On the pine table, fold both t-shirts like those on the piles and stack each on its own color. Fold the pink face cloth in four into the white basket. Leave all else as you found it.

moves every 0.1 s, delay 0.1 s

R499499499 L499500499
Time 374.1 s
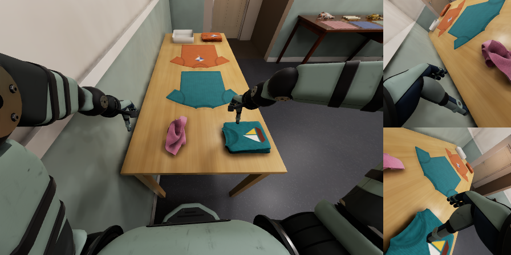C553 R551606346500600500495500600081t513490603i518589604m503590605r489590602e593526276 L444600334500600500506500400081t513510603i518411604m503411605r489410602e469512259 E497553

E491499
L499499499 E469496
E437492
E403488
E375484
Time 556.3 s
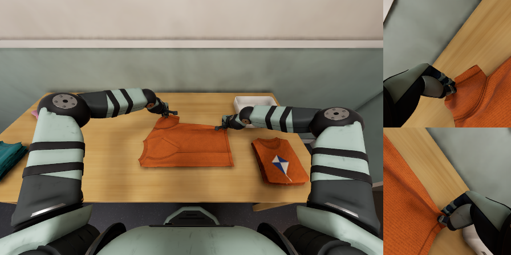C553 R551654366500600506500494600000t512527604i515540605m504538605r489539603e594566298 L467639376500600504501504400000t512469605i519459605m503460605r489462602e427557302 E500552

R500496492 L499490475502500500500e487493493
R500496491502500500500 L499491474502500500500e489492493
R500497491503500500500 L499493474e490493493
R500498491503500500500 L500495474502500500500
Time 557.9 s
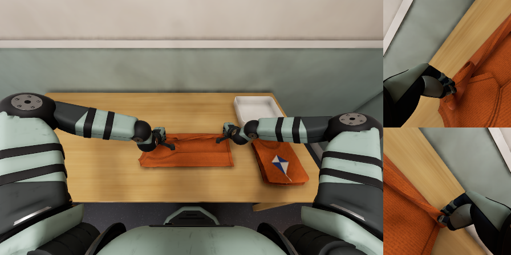C553 R552656354500598518500482598000t513527604i517540605m504538605r489539603e600568294 L467646338500599512500512401000t512469605i519459605m503460605r489462602e418557299 E500552

R500505494501500500500 L500519484e505515507
R500505495502500500500 L500519486501500500500e504515506
R500503497 L500514490
R500502497 L501510493
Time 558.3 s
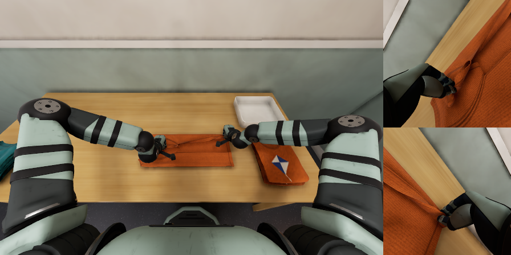C553 R552658353500598520500480598000t513527604i517540605m504538605r489539603e601569294 L467655332500599513500513401000t512469605i519459605m503460605r489462602e420563301 E500552

L501504496
hold
hold
hold
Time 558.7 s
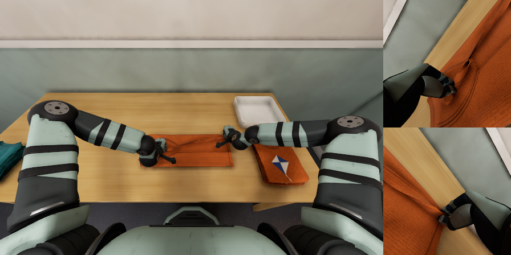C553 R552658352500598520500480598000t513527604i517540605m504538605r489539603e601569294 L467656331500599513500513401000t512469605i519459605m503460605r489462602e421564302 E500552

hold
R499499500499500500500t502518494i500489495m500496497r500501500 Lt503476490i497512495m501505498r500498501
R499499500498500500500t501507498i501501500m499506500r499508501 L500499500499500500500t501489496i499501499m501495500r499491502
R498498501496500500500t500493500i502520502m499522502r499523502 L500499501497500500500t500509499i499485501m500484501r499479501
R499497501495500500500t500485501i502522501m499524501r500525500 L501499502496500500500t500518499i499476501m500476500r500478500
R498497501494499500500t500483501i501520499m500517499 L501498502495500500500t501522499i498477499m501479499
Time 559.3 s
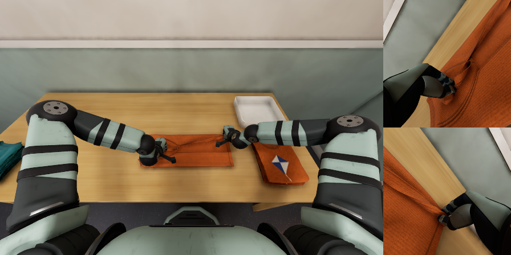C553 R551658353500599516500484599011t513526603i517549606m503550606r488552604e599568295 L467656331500599510500510401006t512470604i519453607m503451605r488449603e420563301 E500552

R498498501493499501500t500489501i500512499m500511499r501509498e497499502 L501498501495500500500t500514500m501487500r501490499
R498498501492500500500t500496500 L501499501494500500500i498495499m500495500r501494499
R500499501492501500500i500502500 L501500501494500500500
R499498501493500500500 L501500501493500500500t500499500
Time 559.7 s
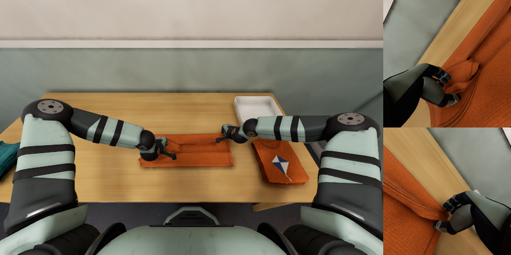C553 R551657353500600504500496600040t513513604i517566605m503565605r489566602e598567296 L468656332500600501500501400041t513488604i517434605m503434605r490435602e420562301 E500552

R499499500493500500500 L501499501493500500500t500499500
R499498500493500500500 L501499501494500500500
R499498500494500500500 L501499500495500500500
R499499501495500500500 L500499500496500500500
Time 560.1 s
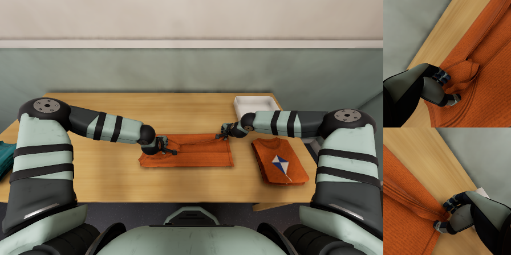C553 R551657353499600495500505600040t513513604i517565605m503566605r489566602e595566297 L468656333500600493500493400040t513487604i517434605m503434605r490434602e420560300 E500552

L500499499497500500500
hold
hold
hold
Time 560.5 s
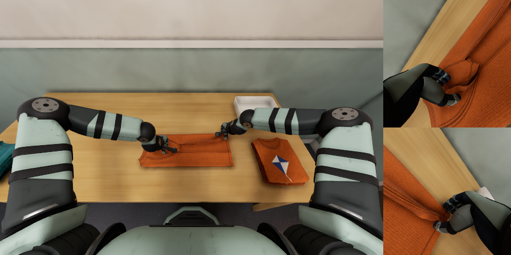C553 R550657354499600492500508600040t513513604i517565605m503566605r489566602e595565298 L468656333500599490500490401040t513487604i517434605m503434605r490434602e420560300 E500552

hold
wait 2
R500498499497500499500 L501500499498500500500
R500498499494500499500 L502499500496500500500
R499497500491499499500 L503499500493500500500
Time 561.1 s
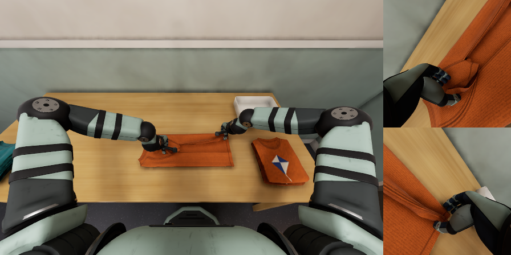C553 R550657354500599488500512599040t513513604i517565605m503566605r489566602e593565298 L469656333500599487500487401040t513487604i517434605m503434605r490434602e420560301 E500552

R499498498488499500500 L503499498490500499500
R500497492490500500500 L502498492491500499500
R500497486494500500500 L500498485494500500500
R500497480496500500500 L500498478496500500500
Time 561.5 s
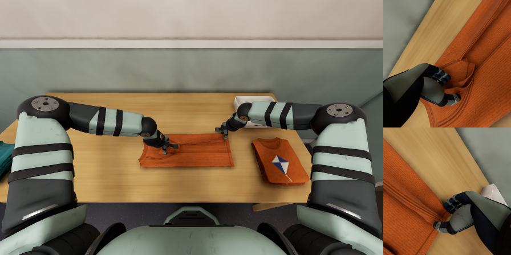C553 R550656349500597474499526597040t513513604i517565605m503566605r489566602e591563299 L469655328500597475500475403040t513487604i517434605m503434605r490434602e421559300 E500552

R500498477497500500500e506500496 L500498476497500500500e497500499
R500499476e508501496 L500499477e497501499
R500501476499500500500e508501496 L500500479e499501500
R500501478e506500496 L500500481
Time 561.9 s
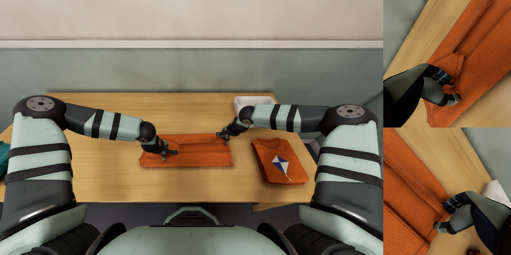C553 R550656340500596472499528596040t513513604i517565605m503566605r489566602e595563297 L470655319501596473500473404040t513487604i517434605m503434605r490434602e420559300 E500552

R501501477e506500496 L500500481
R500501476e506500496 L500500479
R500501476e506500496 L500500478
R500500479501500500500e506502496 L500500482501500500500
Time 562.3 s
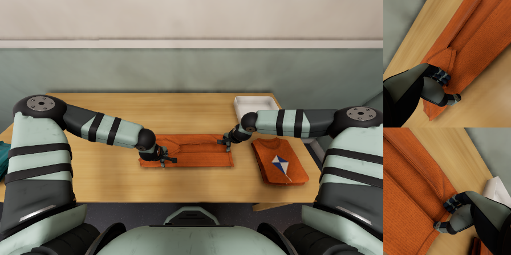C553 R550657331500596472499528596040t513513604i517565605m503566605r489566602e598562295 L470655311501596473500473404040t513487604i517434605m503434605r490434602e420558300 E500552

R500497483502500500500 L500498488502500500500
R499492487503500500500 L501492492503500500500
R499486489504500500500 L502486494504500500500
R499481491505500500500 L502481496505500500500
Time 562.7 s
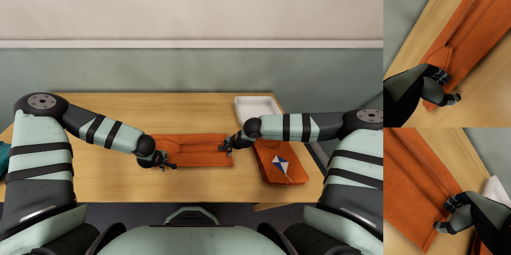C553 R550653326500597476499524597040t513513604i517565605m503566605r489566602e601561292 L470652309500597477500477403040t513487604i517434605m503434605r490434602e422555300 E500552

R499478493505500499500 L503479497505500500500
R499481496504500499500 L502482497504500500500
R499486498502500500500 L502487498
R499492499 L501493499501500500500
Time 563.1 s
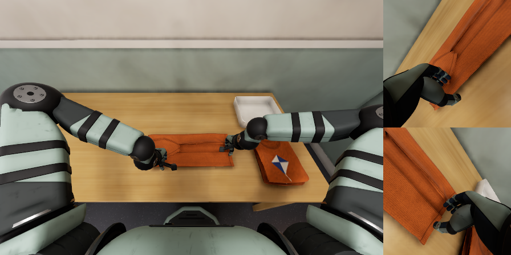C553 R550646325500598482499518598040t513513604i517565605m503566605r489566602e602556290 L471645308501598482500482402040t513487604i517434605m503434605r490434602e425549299 E500552

hold
hold
hold
R500499498501497500500t500504500i500497500m500496500r500496500 L502498502501502500500t500497500i500503500m500503500r500503500
R500499497501494500500t500503500i500499500m500499500r500495500 L505497506501505500500t500495500i500505500m500505500r500505500
